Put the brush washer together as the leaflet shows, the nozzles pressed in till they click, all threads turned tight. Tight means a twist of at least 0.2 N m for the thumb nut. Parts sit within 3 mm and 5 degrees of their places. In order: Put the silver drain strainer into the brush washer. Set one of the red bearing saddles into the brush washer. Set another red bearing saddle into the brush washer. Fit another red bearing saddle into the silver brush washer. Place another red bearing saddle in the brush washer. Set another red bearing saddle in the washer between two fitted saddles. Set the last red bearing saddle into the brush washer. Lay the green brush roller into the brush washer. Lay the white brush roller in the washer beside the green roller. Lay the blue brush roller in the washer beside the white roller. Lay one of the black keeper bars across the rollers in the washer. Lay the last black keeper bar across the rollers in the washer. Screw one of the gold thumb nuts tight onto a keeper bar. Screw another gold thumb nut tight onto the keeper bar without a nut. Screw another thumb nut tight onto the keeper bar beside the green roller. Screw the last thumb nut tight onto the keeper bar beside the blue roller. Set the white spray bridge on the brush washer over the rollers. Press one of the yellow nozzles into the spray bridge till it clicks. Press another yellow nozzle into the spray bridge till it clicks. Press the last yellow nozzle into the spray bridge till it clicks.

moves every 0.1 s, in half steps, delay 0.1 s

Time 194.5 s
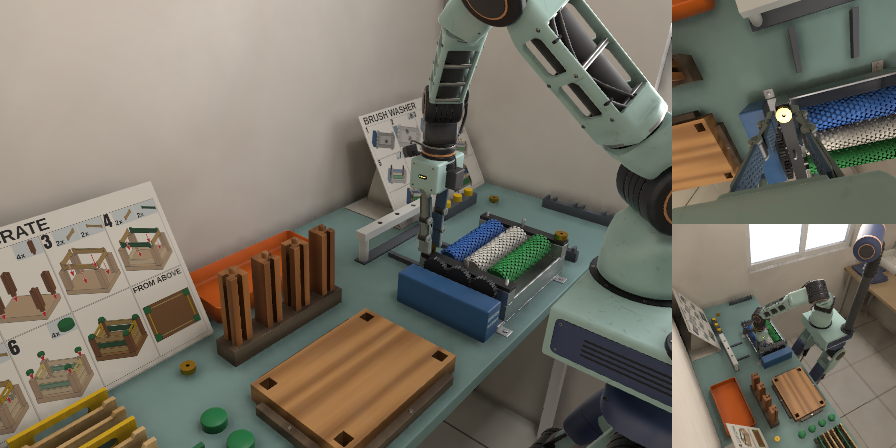C526 R547632501500600500574500567026e551506433

R500502500500600500500
R500500500500586500500e468534476
R500500500500552500500
hold
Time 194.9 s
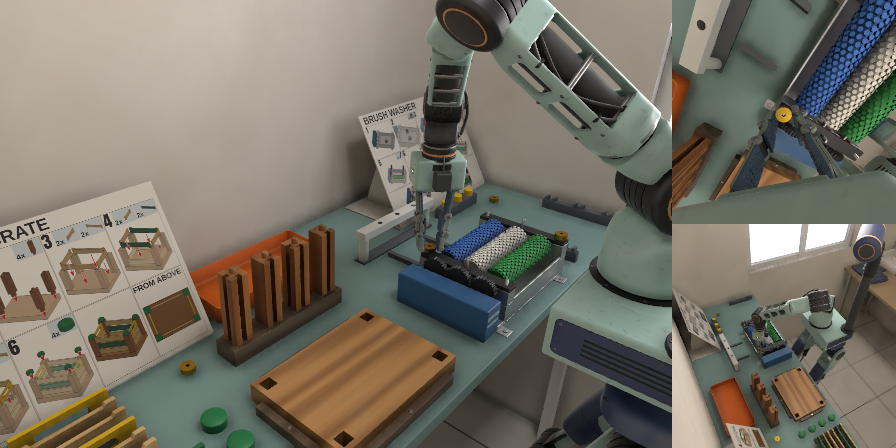C526 R547633500499600500600501505026e544513428

hold
hold
R500500500502500500511
hold
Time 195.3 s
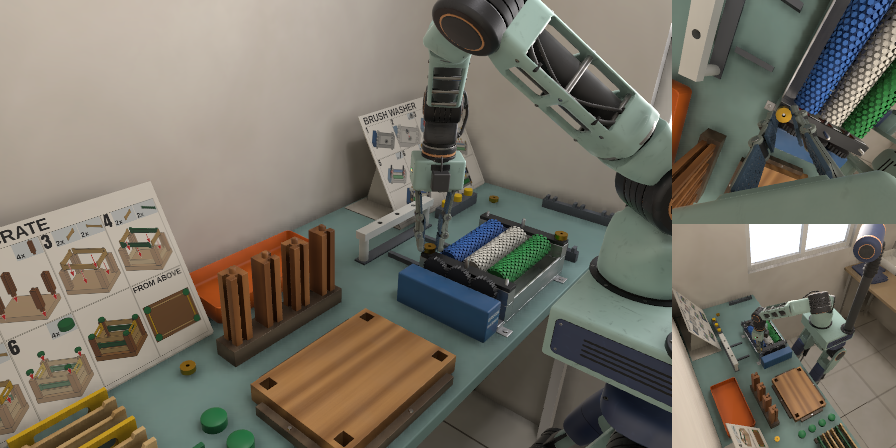C526 R547633501499600500600501502025e543514428

hold
hold
R500500500500478498500
R500498500500438498500
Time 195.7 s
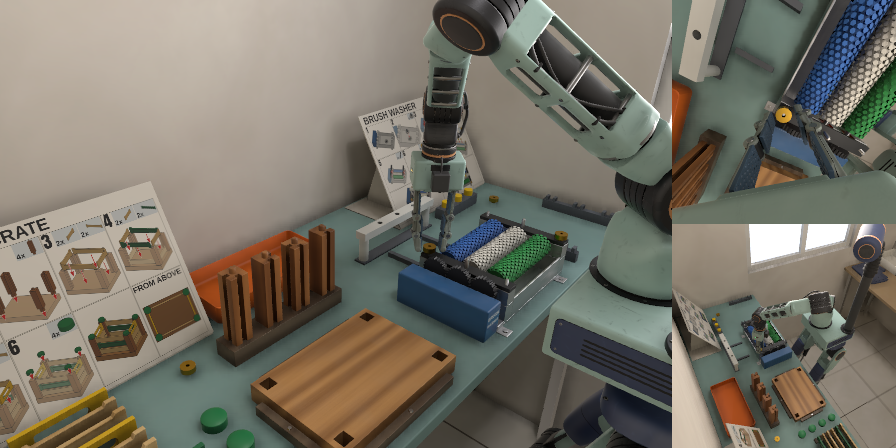C526 R547633501500600501600500504036e543514427

R500498502498408500500
R500498502500392500500
R500498500500386500500
R502500498500386498500
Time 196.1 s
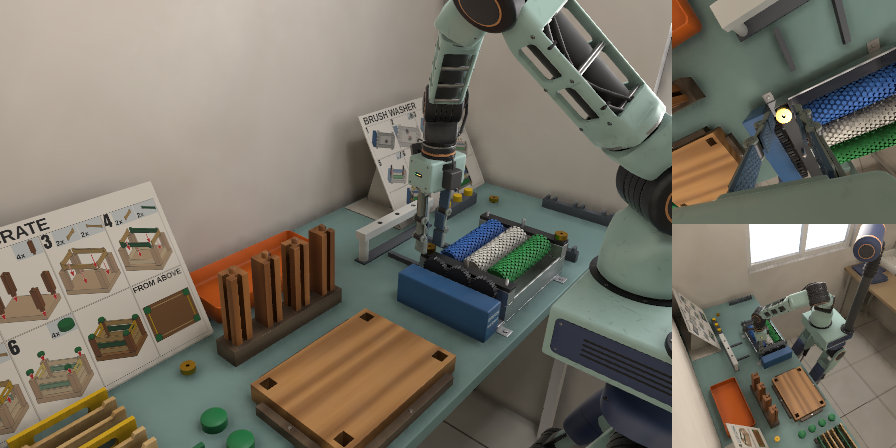C526 R547632501499600500573500568036e549508432

R500500500500386498500
R500500500500386500500
R500500500500386500500
R500500500500384498500
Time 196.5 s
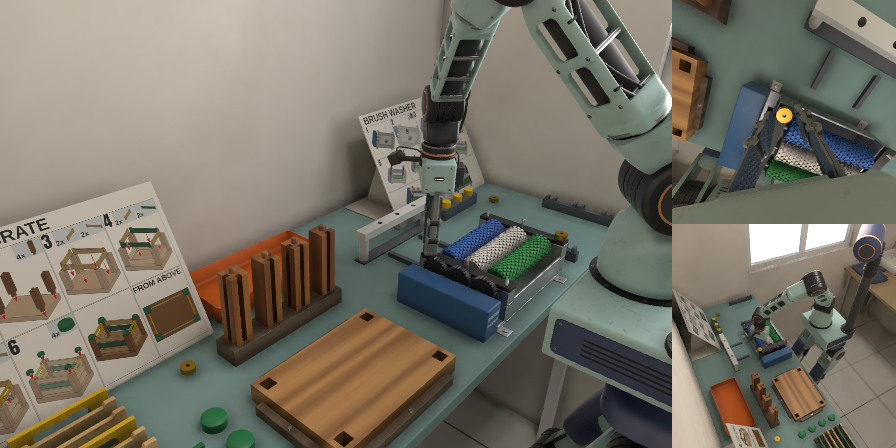C526 R547632501499600500494499600036e557501438

R500500500500384498500e528484524
R500500500500386500500
R500500500500386500500
R500500500500386498500
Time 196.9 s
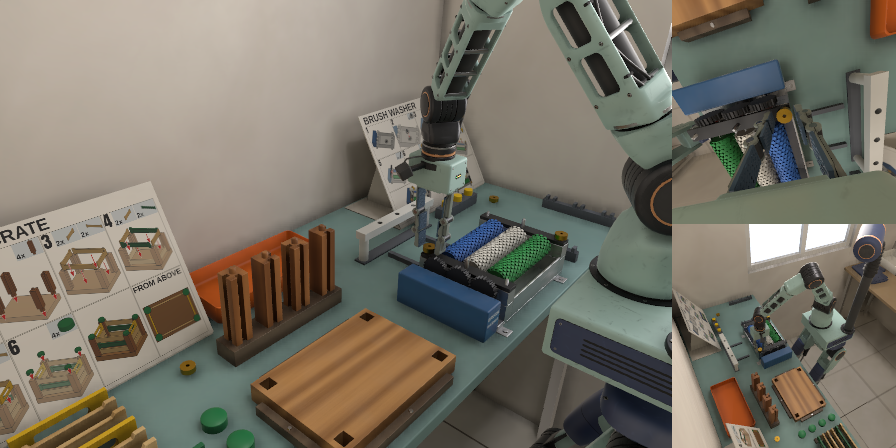C526 R547632501500600501419499559036e564497444

R500500498500386498500
R500500500500386500500
R500498500498386500500
R500500500500386498500
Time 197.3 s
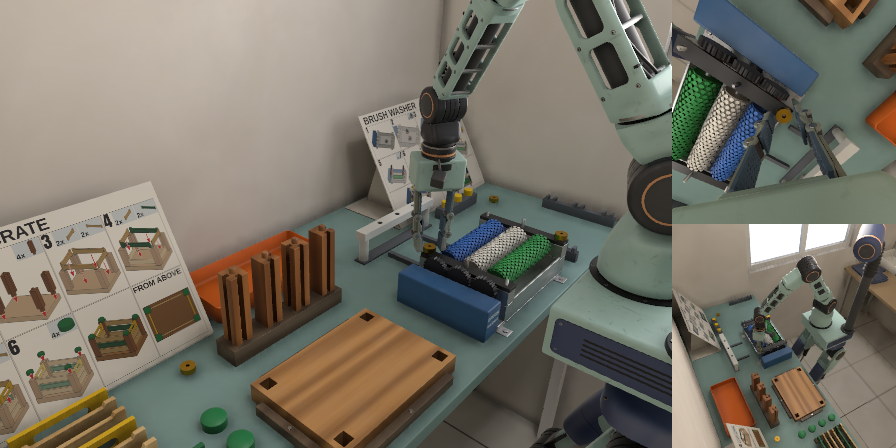C526 R547632501500600501401500486036e571494450

R500500500500386498500e520496518
R502500500500386500500
R500500500500386500500
R500500500500386498500
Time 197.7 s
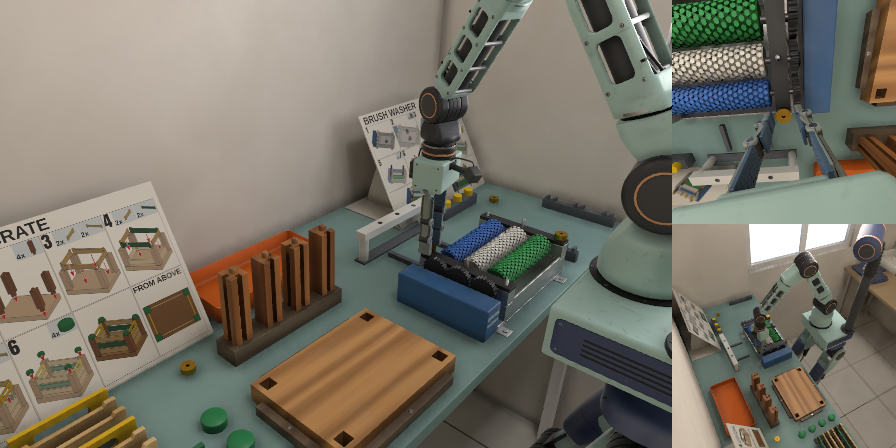C526 R547632501499600501457500410036e576493454

R498500500500386498500
R500500500500386500500
R500500500500384500500
R500500500500386500500e518500516
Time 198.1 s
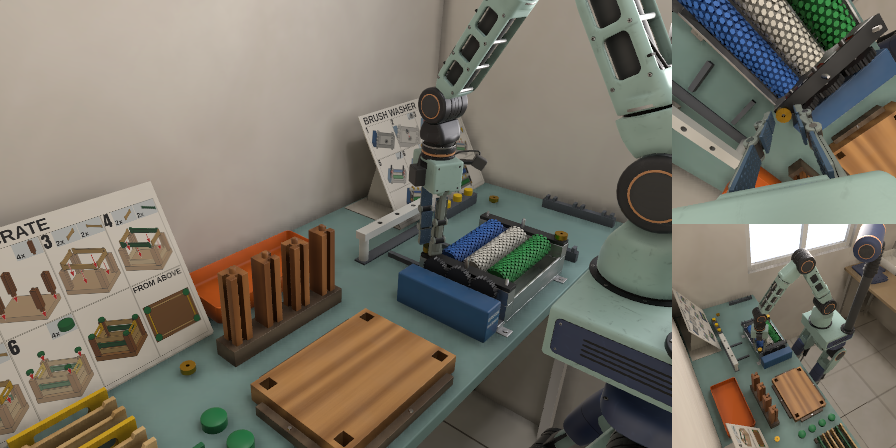C526 R547632501500600501542501409036e582493459

R500502500500386500500
R500502500500384500500
R500502500500386500500
R500502500500386500500
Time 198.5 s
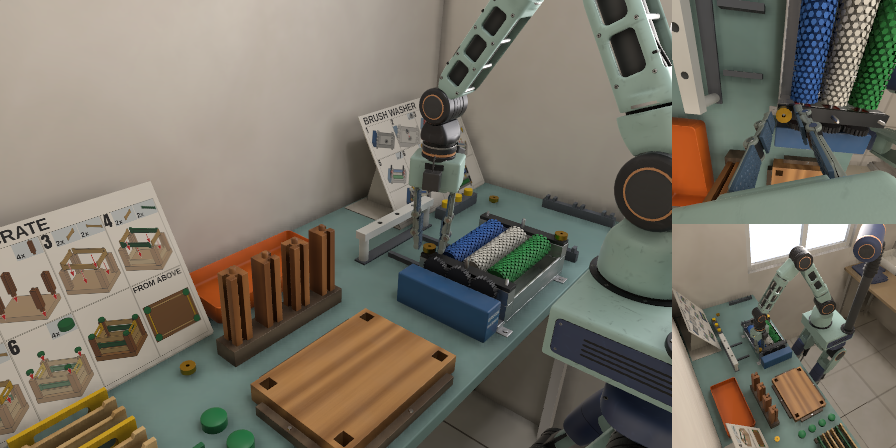C526 R547632501499600501597501475036e586493463

R500502500500404500500
R500500500500432500500
R500500500500462500482
R500500500500486500500
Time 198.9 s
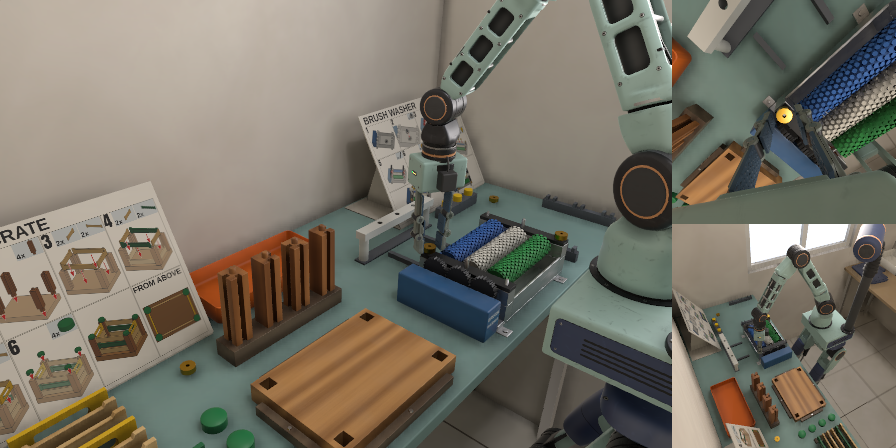C526 R547632501499600500594500534036e591494468

hold
hold
hold
R500500500500500500492
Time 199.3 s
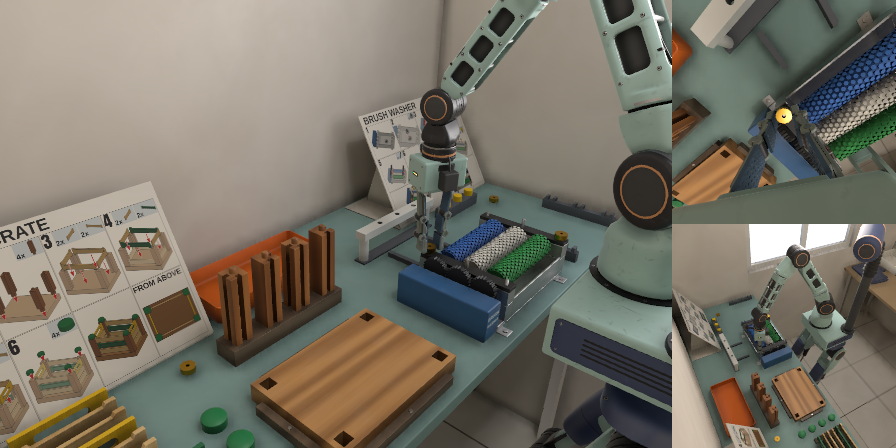C526 R547633501500600500592500540025e591494468

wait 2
R500500500500542500500
R500500500500584500500
R500500498500606500500
R500500500500612500500
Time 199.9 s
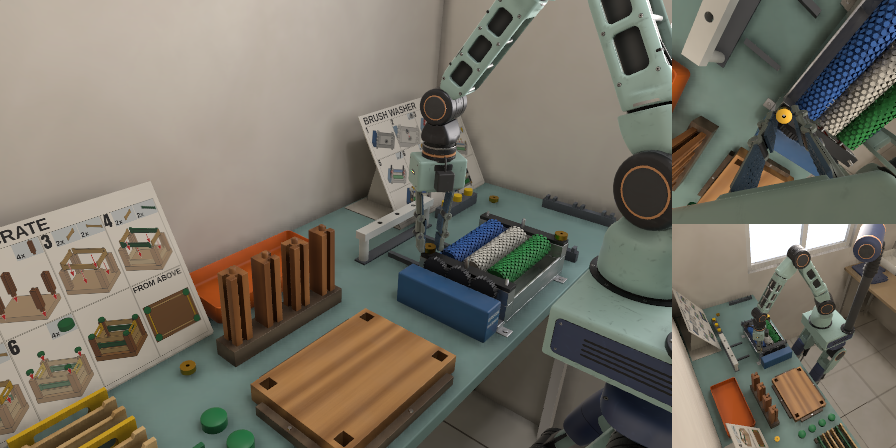C526 R547633501500600500599500510026e589494467

R500500500500614500500
R500500500500612500500e472500476
R500500500500602500500
R502500500500588500500
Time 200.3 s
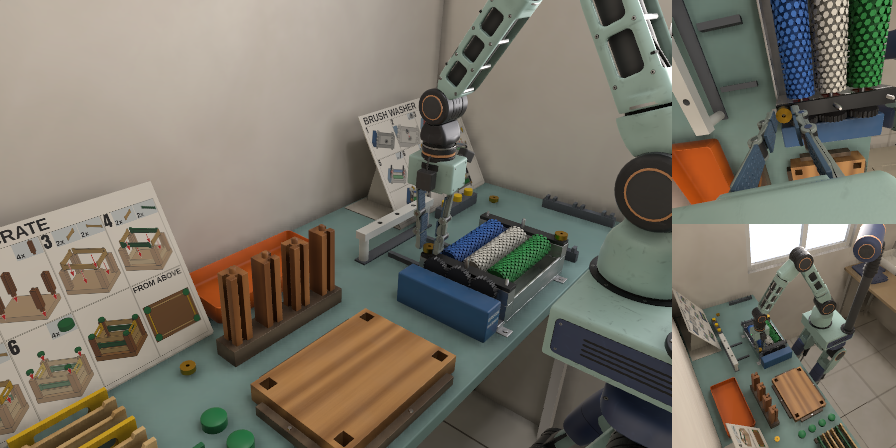C526 R547633501500600500574501432026e584493462

R502500500500550500500
hold
hold
R502500500500544500500
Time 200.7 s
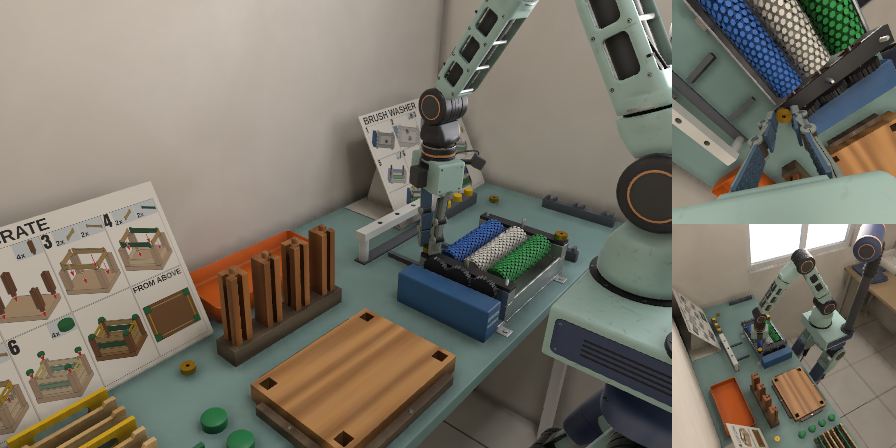C526 R547633501500600501541501409025e582493460

R502500500500586500500
R500500498500604500500
R500500498498612500500
R500500498498612500500
